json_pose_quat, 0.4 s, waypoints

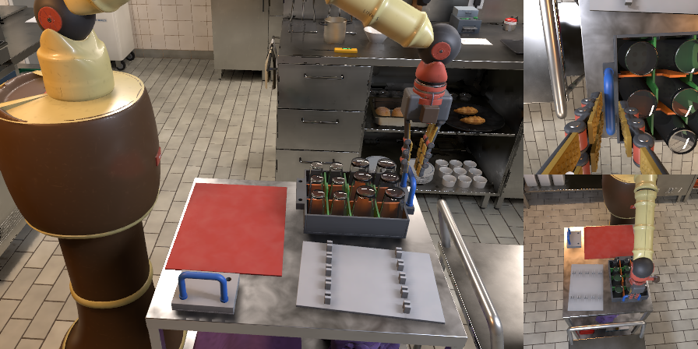R 830 -178 149, 0 0 -100, -100 9 0, 20. Base. Camera 461 -1072 699, 2 84 -54, 100 -2 0
{"arm": {"position": [0.830, -0.178, 0.149], "rotation": [0.001, 0.674, -0.738, -0.001], "gripper": 0.020}, "base": [0.000, 0.000, 0.000]}

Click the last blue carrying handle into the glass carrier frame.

{"arm": {"position": [0.769, -0.213, 0.175], "rotation": [0.001, 0.746, -0.666, 0.000], "gripper": 0.034}}
